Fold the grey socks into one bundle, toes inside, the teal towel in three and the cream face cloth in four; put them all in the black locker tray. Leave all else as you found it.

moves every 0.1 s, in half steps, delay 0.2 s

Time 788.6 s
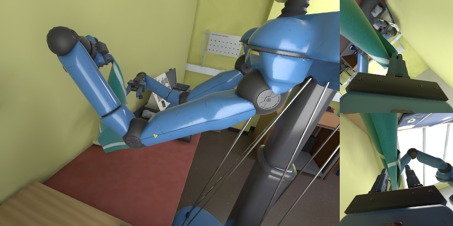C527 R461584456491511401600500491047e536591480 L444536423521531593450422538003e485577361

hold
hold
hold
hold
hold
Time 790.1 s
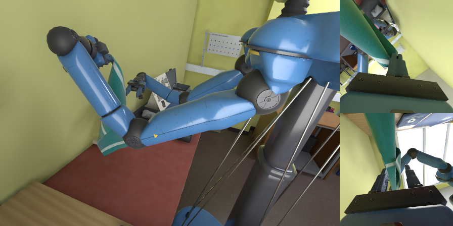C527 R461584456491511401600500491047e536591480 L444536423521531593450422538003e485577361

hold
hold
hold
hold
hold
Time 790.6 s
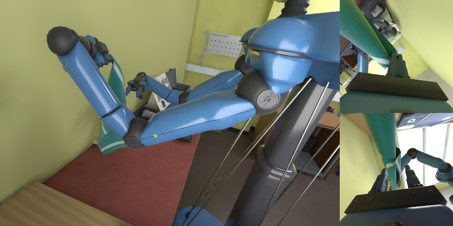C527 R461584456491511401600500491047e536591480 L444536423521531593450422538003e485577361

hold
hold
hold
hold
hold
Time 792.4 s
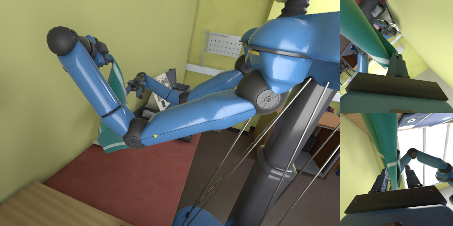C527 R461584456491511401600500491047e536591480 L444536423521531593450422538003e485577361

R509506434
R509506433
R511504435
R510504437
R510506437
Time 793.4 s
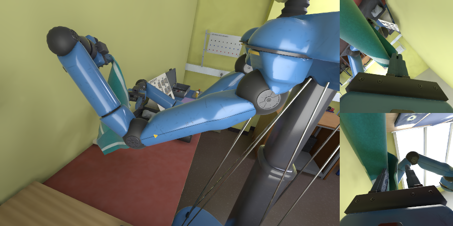C527 R465587428491511401600500491047e544602465 L444536423521531593450422538003e485577361

R500498500500500500460
R500498498500500502460
R502500498
R502500500500500500460
hold
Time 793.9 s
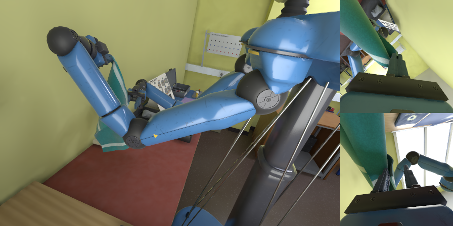C527 R465587428491511401600501491033e544602465 L444536423521531593450422538003e485577361

hold
hold
hold
hold
hold
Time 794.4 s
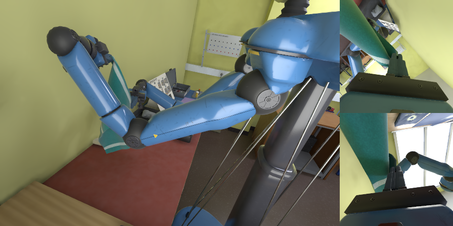C527 R465587428491511401600500491003e544602465 L444536423521531593450422538003e485577361

hold
hold
hold
hold
hold
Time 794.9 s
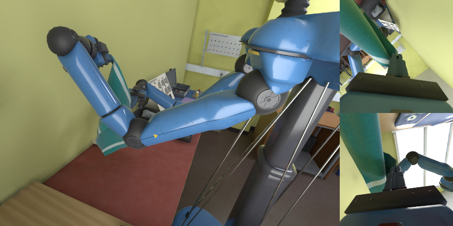C527 R465587428491511401600500491003e544602465 L444536423521531593450422538003e485577361

hold
hold
hold
hold
hold
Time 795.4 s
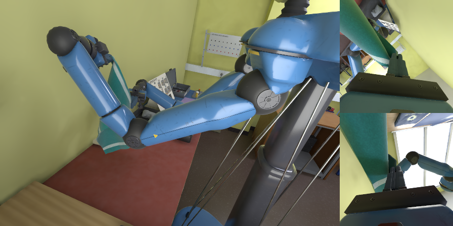C527 R465587428491511401600500491003e544602465 L444536423521531593450422538003e485577361

hold
hold
hold
hold
hold
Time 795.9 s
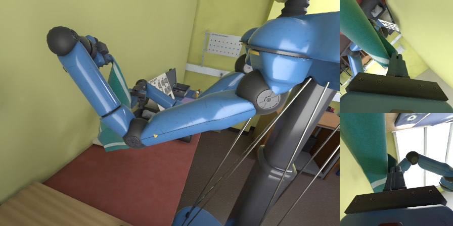C527 R465587428491511401600500491003e544602465 L444536423521531593450422538003e485577361

hold
hold
hold
hold
hold
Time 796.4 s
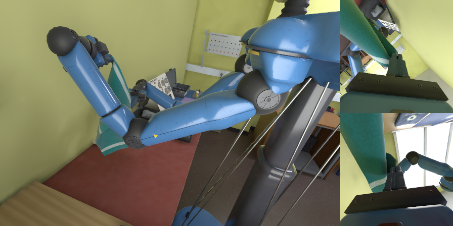C527 R465587428491511401600500491003e544602465 L444536423521531593450422538003e485577361

hold
hold
hold
hold
hold
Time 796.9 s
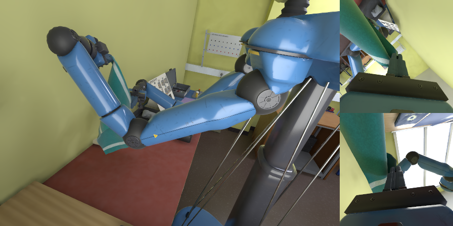C527 R465587428491511401600500491003e544602465 L444536423521531593450422538003e485577361

hold
hold
hold
hold
hold
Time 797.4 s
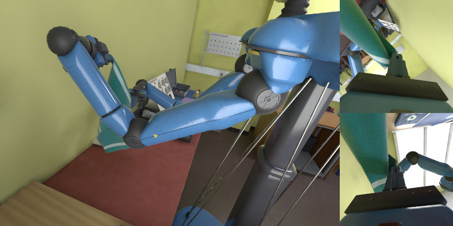C527 R465587428491511401600500491003e544602465 L444536423521531593450422538003e485577361

hold
hold
hold
hold
hold
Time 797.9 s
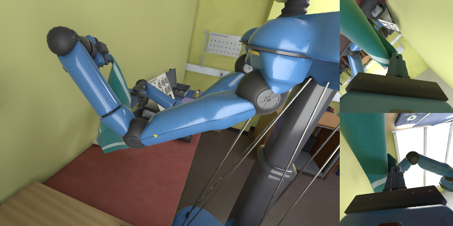C527 R465587428491511401600500491003e544602465 L444536423521531593450422538003e485577361

hold
hold
hold
hold
hold
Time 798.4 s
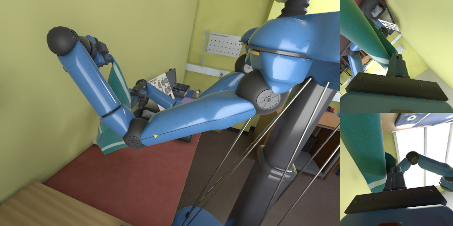C527 R465587428491511401600500491003e544602465 L444536423521531593450422538003e485577361

hold
hold
hold
hold
hold
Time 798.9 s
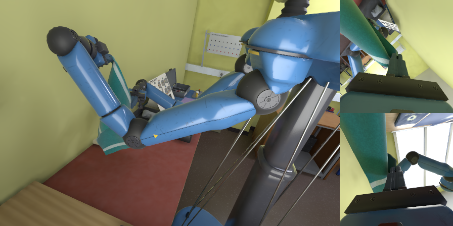C527 R465587428491511401600500491003e544602465 L444536423521531593450422538003e485577361

hold
hold
hold
hold
hold
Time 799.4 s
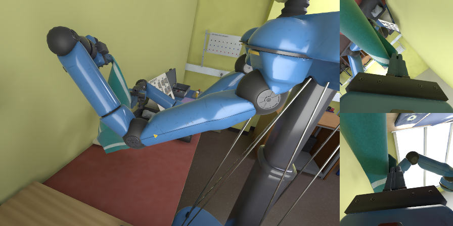C527 R465587428491511401600500491003e544602465 L444536423521531593450422538003e485577361

hold
hold
hold
hold
hold
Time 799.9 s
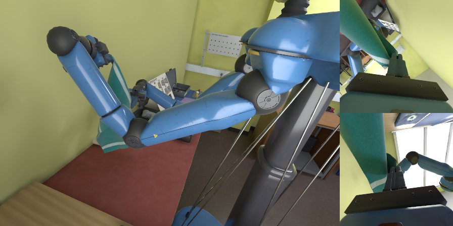C527 R465587428491511401600500491003e544602465 L444536423521531593450422538003e485577361

hold
hold
hold
hold
hold
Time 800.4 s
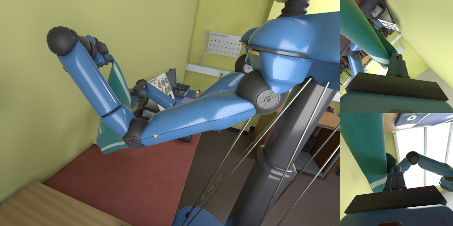C527 R465587428491511401600500491003e544602465 L444536423521531593450422538003e485577361

hold
hold
hold
hold
hold
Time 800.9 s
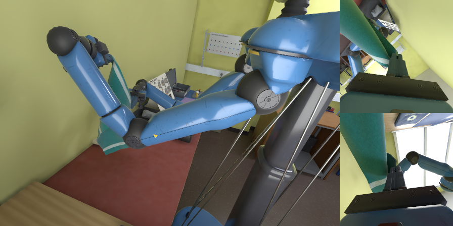C527 R465587428491511401600500491003e544602465 L444536423521531593450422538003e485577361

hold
hold
R502490511512508502500 L498504500499494504500
R506480522524518505500 L496508499495488507500
R507476528529522506500 L496508499494486509500
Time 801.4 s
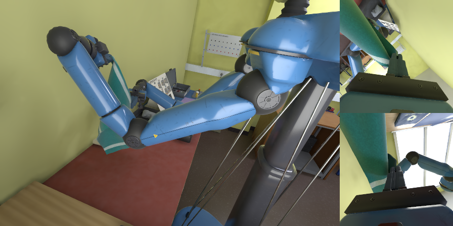C527 R465587428491512401600500491003e544602465 L444536423520531593450422537003e485577361

R509478528529522506500 L496508499494484509500
R507478526529522506500 L496508499494484509500
R505478525529522506500 L494508499492486509500
R505478527527522505500 L494510499492486509500
R505478527527522505500 L494510499494484509500
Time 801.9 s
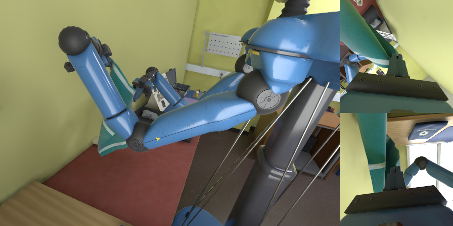C527 R466582435472534410596510474003e547604466 L443539423506537593451420535003e487581361

R505478525529522506500 L494508499494484509500
R505478525529522506500 L494508499492486509500
R507478526529522506500 L494510499492486509500
R507478526529522506500 L494510499494484509500
R505478525527520509500 L496508501494486509500
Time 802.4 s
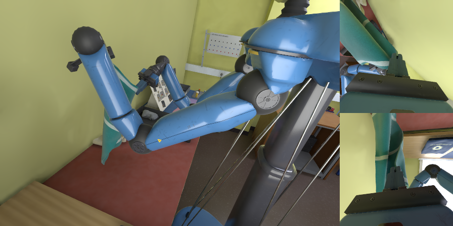C527 R468575443450556434587526457003e546603466 L441542423488544589453419534003e489583362

R505480525526520511500 L496508501494486509500
R506480524526522515500 L494508499495486507500
R506480522525522517500 L496508499495486507500
R506480522525520517500 L496508499495486507500
R506480524525522517500 L496508499494488509500
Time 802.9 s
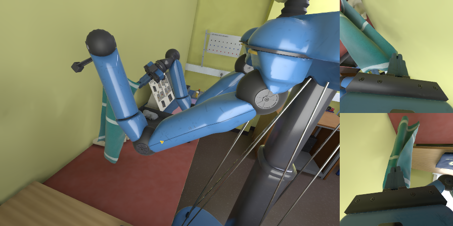C527 R469569450433563461573547450003e545603464 L439545423473548584454417532003e492586365

R503480525524524515500 L494508499494488509500
R503480525524524513500 L494508499495486507500
R505480525526524511500 L494508499493486507500
R506480524527524509500 L494508499492486509500
R505478525525526507500 L496510499494484509500
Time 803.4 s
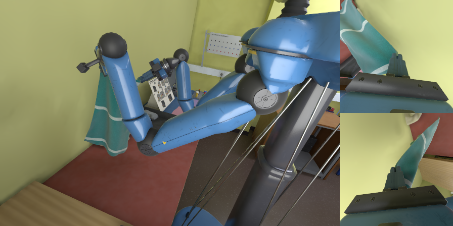C527 R470564457419558492554568450003e546604458 L437547423459550576456416532003e495589367

R505478525526526503500 L496508499494484509500
R505478525526526501500 L494508499494486509500
R505478527525526497500 L494508499494486509500
R507478528526526493500 L494510499492484509500
R507478528526526491500 L494510499492484509500
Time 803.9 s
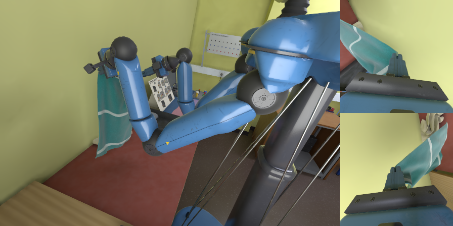C527 R472558464419553525540581457003e544603450 L436550422445551566459414531003e499592371

R505478527526524491500 L494508501494486509500
R506480524524522491500 L494508499494486509500
R503486515515514495500
hold
hold
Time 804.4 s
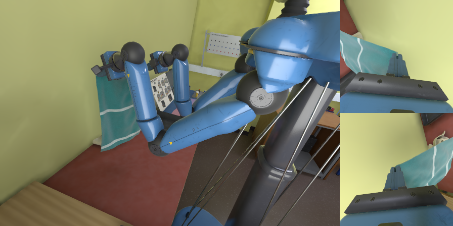C527 R473553471432551553539586468003e539599443 L434553422433550555461413531003e504595375

hold
hold
hold
hold
hold
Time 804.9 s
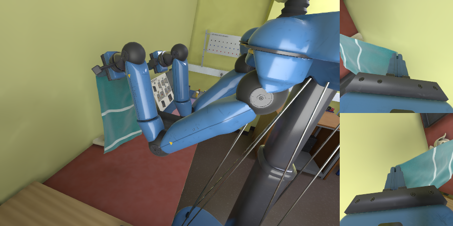C527 R473553471432550554539587468003e538599443 L434552422433550555461413531003e505595375

hold
hold
hold
hold
hold
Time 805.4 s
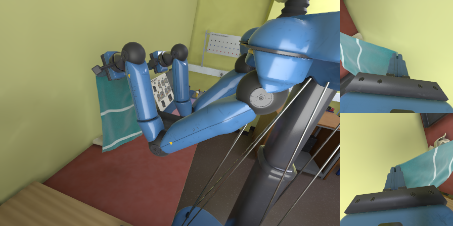C527 R473553471432550554539587468003e538599443 L434552422433550555461413531003e505595375

hold
hold
hold
hold
hold
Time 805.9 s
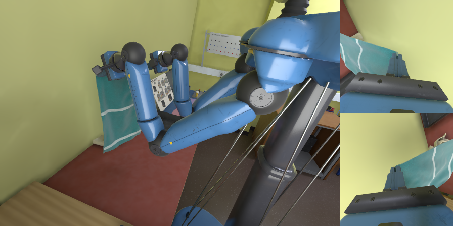C527 R473553471432550554539587468003e538599443 L434552422433550555461413531003e505595375

hold
hold
hold
hold
hold
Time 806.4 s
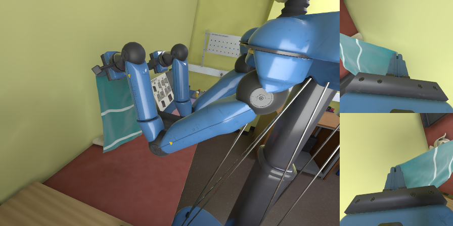C527 R473553471432550554539587468003e538599443 L434552422433550555461413531003e505595375

hold
hold
hold
hold
hold
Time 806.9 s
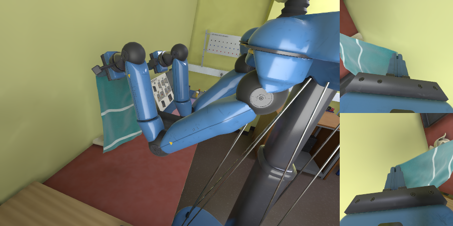C527 R473553471432550554539587468003e538599443 L434552422433550555461413531003e505595375

hold
hold
hold
hold
hold
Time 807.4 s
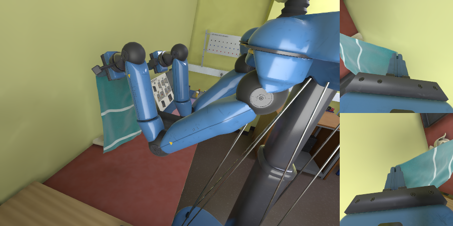C527 R473553471432550554539587468003e538599443 L434552422433550555461413531003e505595375

hold
hold
hold
hold
hold
hold
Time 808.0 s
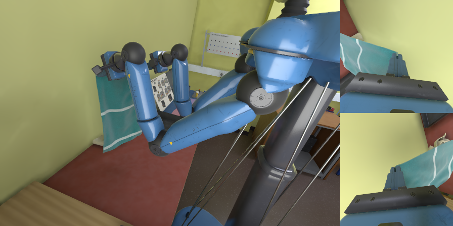C527 R473553471432550554539587468003e538599443 L434552422433550555461413531003e505595375

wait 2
B500500499
B500500493
B500501483
B500502473
L502500502 B501502464
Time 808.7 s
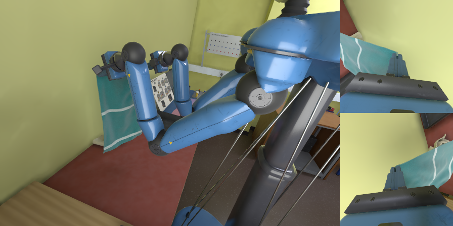C527 R474553473433550555538587468003e539599443 L434552424434550556462413532003e505595376

B501503455
B501504446
B501504439
B501504434
B501504428
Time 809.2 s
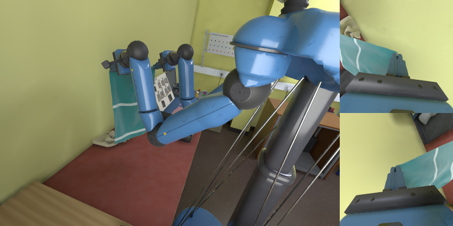C527 R486553489442550564533587463003e546599450 L440553447442550565467413537003e502595389

B501505424
B501505422
B501505421
B502505421
B502505423
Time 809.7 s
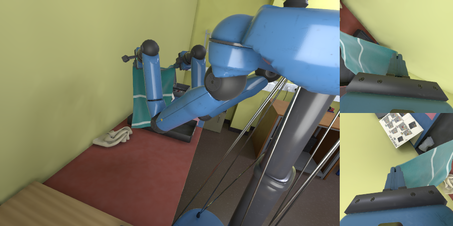C527 R519553516464550579520587454003e562599460 L462553490465550579480413545003e503595413

B501505425
B501504429
B501504434
B501504441
B501503449
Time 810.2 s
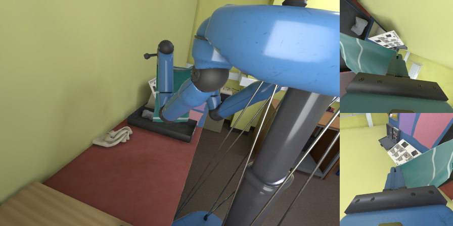C527 R555553531488550586507587450003e582599465 L493553522489550586493413549003e511595437

B501503457
B500502465
B500502474
B500501485
hold
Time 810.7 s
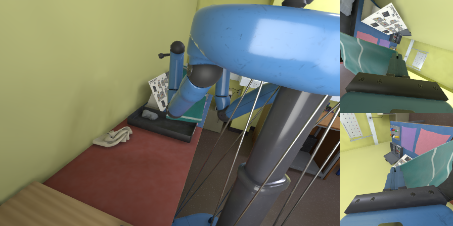C527 R577553534502550587499587450003e594599465 L514553536503550587501413550003e520595450

hold
hold
hold
hold
hold
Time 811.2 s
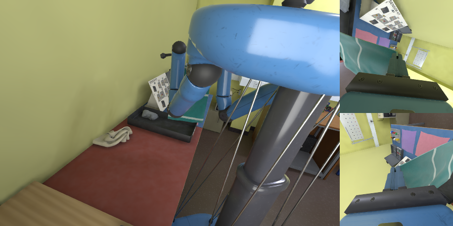C527 R580553534504550587497587450003e596599465 L518553537505550587503413550003e521595452

hold
hold
hold
hold
hold
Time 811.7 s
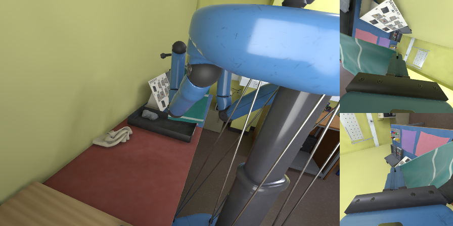C527 R580553534504550587497587450003e596599465 L518553537505550587503413550003e521595452

hold
hold
R489498506498508502500 L491498523498508502500
R477496512498516502500 L482496547496516501500
R471496515498518502500 L475496556494518501500
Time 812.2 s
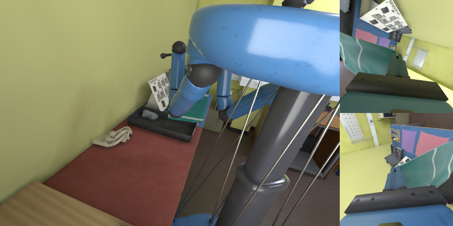C527 R580553534505550586497587450003e596599465 L518553538506550586503413550003e521595452

R470496517495518503500 L475498556494518501500
R472496517495518503500 L477496555496518501500
R475494513497518504500 L479494553496518501500
R475494511497518504500 L479494553495518503500
R477496512498516502500 L482494549495516503500
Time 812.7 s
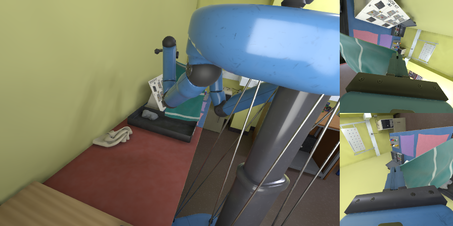C527 R573552539517553583487585448003e588593467 L512552552518554582512416553003e514586460

R484498509498510502500 L488496530498510502500
hold
R500498498
hold
hold
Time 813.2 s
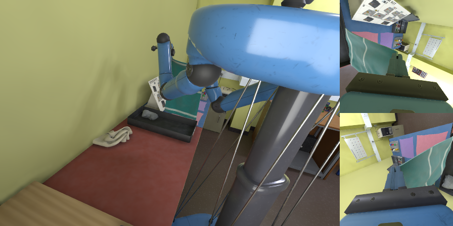C527 R568551541526555579480583448003e583588468 L508551562527557577519418554003e509577465

hold
hold
hold
hold
hold
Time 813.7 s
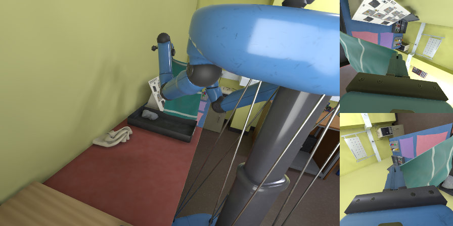C527 R568551541525555579480583448003e583588468 L508551562527557578519418554003e509577465

hold
hold
hold
hold
hold
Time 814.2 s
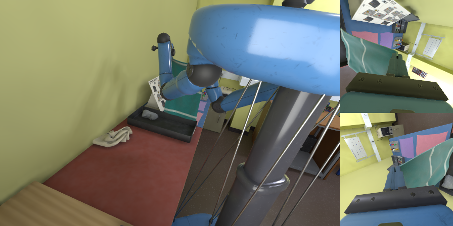C527 R569551541525555579480583448003e583588468 L508551562527557578519418554003e509577465

hold
hold
hold
hold
hold
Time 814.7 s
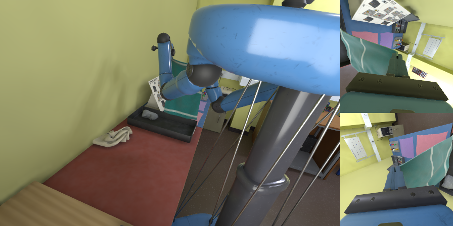C527 R568551541525555579480583448003e583588468 L508551562527557578519418554003e509577465

hold
hold
hold
hold
hold
